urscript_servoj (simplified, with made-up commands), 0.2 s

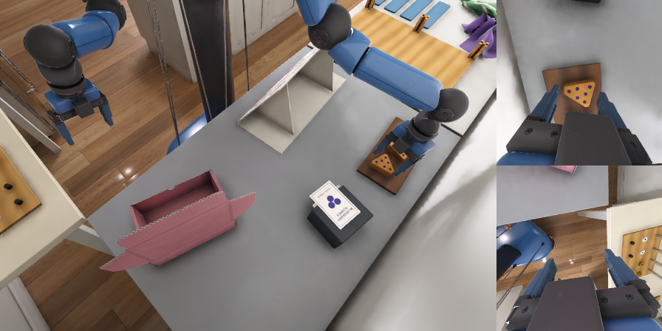R joints -16 2 118 -10 -111 -47, 449 -150 190, 18 -12 -98, 83 -52 22, 94. L joints 66 29 56 9 -89 -114, 316 661 60, 12 -13 -98, -74 -68 0, 73. Torso joints 802. Base. Camera 764 327 748, -46 -9 -89, -19 98 0
right: servoj([-0.2763, 0.0289, 2.0534, -0.1812, -1.9386, -0.8129])
right: rq_move(1)
left: servoj([1.1526, 0.4979, 0.9831, 0.1595, -1.5538, -1.9876])
left: rq_move(58)
set_torso([0.802])
set_base([0.000, 0.000, 0.0000])

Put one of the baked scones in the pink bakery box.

right: servoj([-0.2768, 0.0296, 2.0523, -0.1817, -1.9386, -0.8127])
left: servoj([1.1566, 0.5083, 0.9125, 0.1587, -1.4947, -2.0007])
set_base([0.000, 0.000, 0.0002])
